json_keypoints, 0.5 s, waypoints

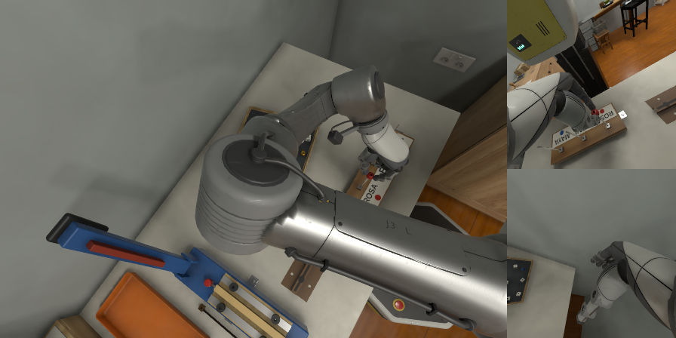R 623 -41 461, 0 0 -100, 100 0 0, 104, tips 9 -10 133, 25 112 135, 7 113 135, -11 113 131. L 360 152 148, -3 13 -99, 96 29 1, 4, tips 16 -36 135, 17 -65 136, 7 -47 75, -11 -45 66. Camera 331 442 778, 34 -12 -93, -63 -77 -13
{"right": {"points": [623.7, -40.6, 581.1, 561.6, -40.8, 461.2, 685.3, -40.8, 460.9], "thumb": [8.8, -10.0, 133.1], "index": [24.9, 112.3, 134.9], "middle": [6.5, 112.7, 135.3], "ring": [-11.4, 113.1, 131.3]}, "left": {"points": [363.8, 136.0, 267.2, 371.0, 155.5, 148.4, 348.3, 148.6, 148.3], "thumb": [16.1, -36.2, 134.5], "index": [17.0, -65.1, 135.8], "middle": [7.1, -47.2, 74.7], "ring": [-11.0, -44.8, 65.8]}}

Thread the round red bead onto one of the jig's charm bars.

{"right": {"points": [623.6, -40.7, 581.0, 561.6, -40.8, 461.1, 685.3, -40.8, 461.0]}, "left": {"points": [364.4, 136.5, 260.7, 369.8, 155.5, 141.9, 350.6, 149.7, 141.8], "thumb": [17.0, -42.8, 132.9], "index": [17.9, -58.9, 134.2], "middle": [7.0, -47.0, 75.2], "ring": [-11.0, -44.1, 66.6]}}
